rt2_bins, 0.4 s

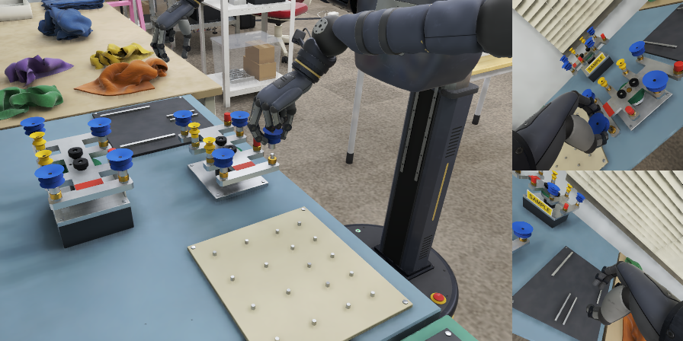R 536 -349 183, 0 0 -100, 100 0 0, 37, tips 15 21 124, 24 72 125, 6 73 125, -10 40 66, -21 39 59. L 500 96 134, 1 0 -100, -99 16 -1, 27, tips 15 -25 124, 23 -67 125, 7 -67 125, -10 -43 56, -22 -42 51. Base. Camera 934 791 547, -42 -74 -52, -87 49 1

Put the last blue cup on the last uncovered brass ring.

0 128 128 128 128 128 128 157 128 128 128 128 128 128 128 128 128 128 128 128 128 128 128 127 128 125 128 128 128 213 128 128 128 128 128 128 128 128 128 128 128 128 128 128 128 128 128 128
